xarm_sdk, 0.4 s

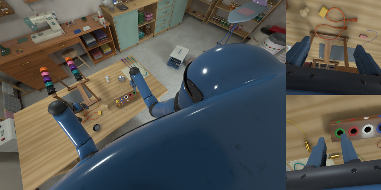R 506 -271 175, -1 0 -100, 3 100 0, 33. L 522 198 283, 29 0 -96, 0 100 0, 94. Camera 83 -39 937, 38 -28 -88, -59 -81 0
right.set_servo_cartesian([506.0, -271.2, 175.1, -179.8, -0.4, 178.1])
right.set_gripper_position(300)
left.set_servo_cartesian([521.7, 197.7, 282.8, -179.8, 16.7, 179.9])
left.set_gripper_position(850)

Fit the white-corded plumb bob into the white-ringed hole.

right.set_servo_cartesian([529.0, -185.3, 147.8, -180.2, 0.0, 177.1])
left.set_servo_cartesian([495.9, 230.2, 283.7, -180.0, 20.2, 179.8])
